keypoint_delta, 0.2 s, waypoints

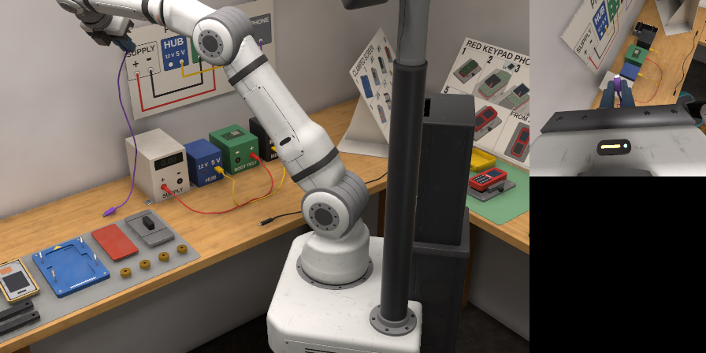R -359 531 1584, 29 75 60, 90 0 -44, 11. Base. Camera 976, -2 50 87, 100 4 0

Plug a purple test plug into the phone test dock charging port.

R522477494513504490492504499 B500500501
